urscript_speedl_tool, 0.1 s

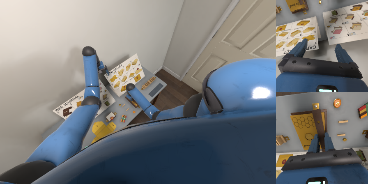R -59 858 368, 0 100 0, -63 0 -77, 21. L -299 614 476, 0 100 0, -93 0 -37, 94. Base. Camera 951, 0 89 46, 100 0 0

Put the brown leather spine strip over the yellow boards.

speedl(in_tool([-0.021, -0.004, 0.030, -0.04, 0.02, 0.31]), a=5) # right
rq_move(255) # right
speedl(in_tool([0.000, 0.000, 0.000, 0.00, 0.00, 0.00]), a=5) # left
rq_move(0) # left
set_base([0.000, 0.000, 0.00])
